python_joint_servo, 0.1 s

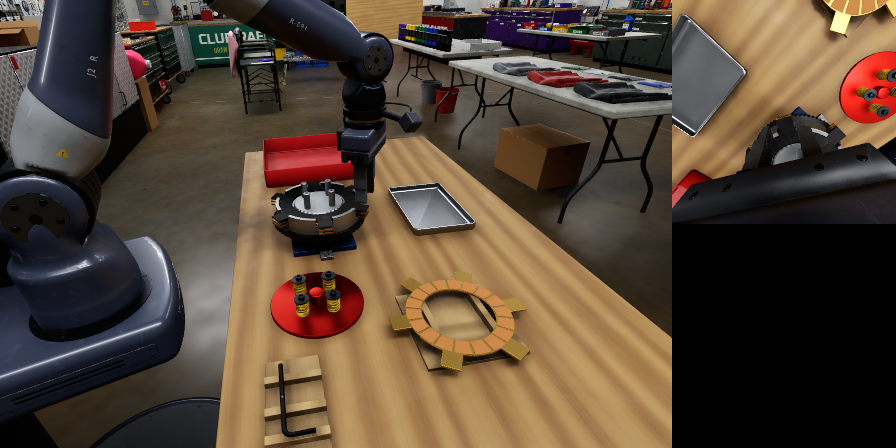R joints 4 34 84 0 61 44, 521 -30 930, 0 0 -100, -74 -68 0, 35. Torso joints 467. Base. Camera 199 -564 1228, 38 77 -51, 89 -46 -4
arm.servo_j([0.066, 0.595, 1.473, -0.002, 1.068, 0.763])
arm.gripper.move(0.035)
torso.move(0.467)
base.move(0.000, 0.000, 0.000)

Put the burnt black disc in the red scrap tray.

arm.servo_j([0.066, 0.617, 1.489, -0.002, 1.030, 0.762])
